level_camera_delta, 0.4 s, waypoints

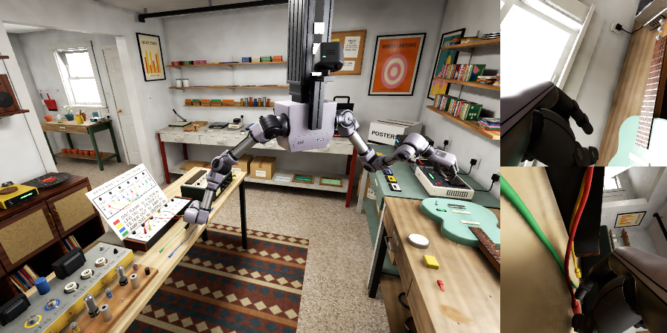R -336 844 1309, 44 62 65, -62 -31 72, 7, tips 12 32 124, 22 64 125, 5 44 75, -11 40 66, -27 38 59. L 919 509 1036, 51 86 6, -54 27 80, 7, tips 15 -31 124, 22 -62 126, 5 -44 74, -11 -40 66, -27 -38 60. Base. Camera 1678, -1 38 92, 100 3 0

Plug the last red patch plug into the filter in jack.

R501502501500500500493t503505500i499492500m500500500r500500501l500500500 L500500500500500500499t500500500i500501499m500500500r500500500l500500499 B500500500
